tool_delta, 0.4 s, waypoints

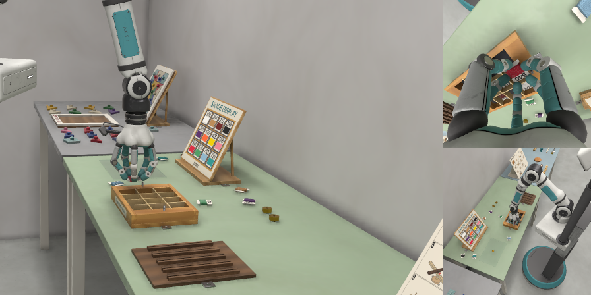R -219 457 1662, 0 100 0, 93 0 38, 36, tips 0 -28 146, 24 -8 146, 15 21 146, -14 21 146, -22 -7 146. Base. Camera 1394, 1 21 98, 100 -6 0

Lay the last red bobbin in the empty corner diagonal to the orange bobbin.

R479480515500500502482t500504498i493501497m497496497r503495497l507502497 B500500500
